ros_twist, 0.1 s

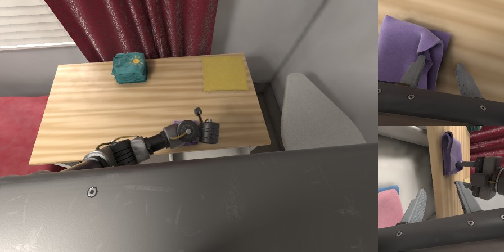R 213 -83 906, 88 22 -41, 39 13 91, 53. L 404 -74 887, 42 10 -90, 3 -99 -10, 56. Base. Camera 109 -6 1616, 40 -4 -91, -9 -100 0

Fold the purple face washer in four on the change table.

right_twist: {linear: {x: 0.000, y: 0.000, z: 0.000}, angular: {x: 0.00, y: 0.00, z: 0.00}}
right_gripper: {position: 0.053}
left_twist: {linear: {x: 0.005, y: -0.006, z: 0.023}, angular: {x: 0.00, y: 0.00, z: 0.00}}
left_gripper: {position: 0.056}
cmd_vel: {linear: {x: 0.000, y: 0.000}, angular: {z: 0.00}}
